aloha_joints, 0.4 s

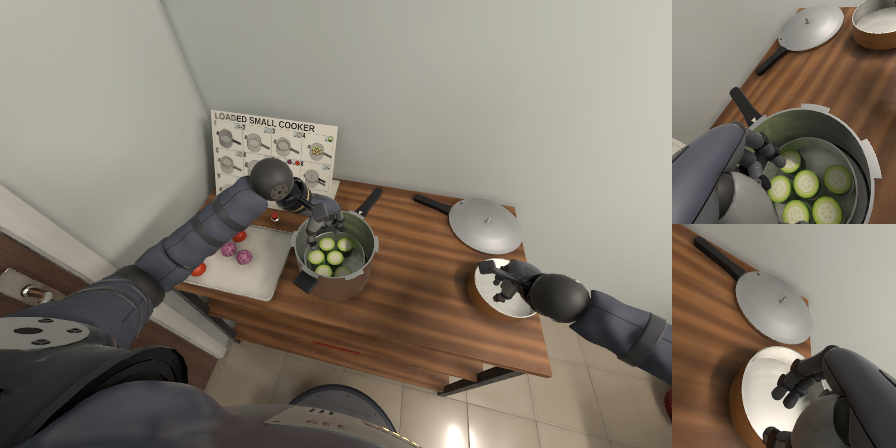R joints 48 64 -80 119 22 -67 85, 473 -285 131, 0 0 -100, 96 -26 -1, 26, tips 15 27 125, 24 68 125, 7 67 126, -10 40 66, -21 39 59. L joints 27 36 -32 118 49 -86 19, 459 136 206, -21 -6 -98, -85 51 15, 38, tips 15 -11 124, 15 -83 125, 6 -43 74, -10 -40 66, -22 -39 59. Torso joints 823. Base. Camera 122 19 727, 58 16 -80, 26 -96 0
[0.469, 0.620, -0.552, 2.053, 0.851, -1.507, 0.324, 0.39, 0.015, -0.011, 0.124, 0.015, -0.083, 0.125, 0.006, -0.043, 0.074, -0.010, -0.040, 0.066, -0.022, -0.039, 0.059, 0.837, 1.115, -1.393, 2.073, 0.385, -1.177, 1.491, 0.27, 0.015, 0.027, 0.125, 0.024, 0.068, 0.125, 0.007, 0.067, 0.126, -0.010, 0.040, 0.066, -0.021, 0.039, 0.059, 0.823, 0.000, 0.000, 0.000]

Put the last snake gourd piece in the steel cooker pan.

[0.301, 0.805, -0.382, 2.031, 0.857, -1.349, 0.323, 0.40, 0.015, -0.010, 0.124, 0.015, -0.083, 0.125, 0.006, -0.044, 0.073, -0.010, -0.040, 0.066, -0.021, -0.039, 0.059, 0.837, 1.115, -1.393, 2.073, 0.385, -1.177, 1.491, 0.27, 0.015, 0.027, 0.125, 0.024, 0.067, 0.125, 0.007, 0.067, 0.126, -0.010, 0.040, 0.065, -0.021, 0.039, 0.059, 0.823, 0.000, 0.000, 0.000]
